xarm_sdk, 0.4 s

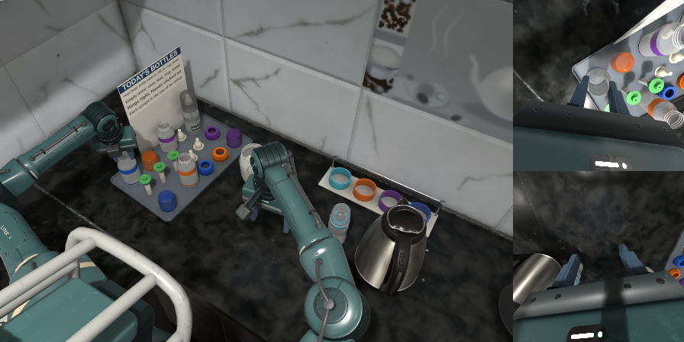R 474 100 199, 0 -1 -100, -32 95 -1, 72. L 390 599 115, 16 21 -97, 81 -59 1, 34. Base. Camera 88 -248 998, 45 45 -77, 69 -72 -2
right.set_servo_cartesian([474.3, 100.2, 198.8, -179.5, 0.1, -161.2])
right.set_gripper_position(554)
left.set_servo_cartesian([390.1, 599.3, 114.8, 179.4, -15.2, 54.1])
left.set_gripper_position(264)
base.move(0.0, 0.0, 0.0)

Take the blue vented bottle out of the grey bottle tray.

right.set_servo_cartesian([474.3, 100.2, 198.8, -179.6, 0.0, -161.1])
left.set_servo_cartesian([390.0, 599.3, 114.9, 179.4, -15.2, 54.0])
left.set_gripper_position(210)
base.move(-0.1, 0.0, 0.0)
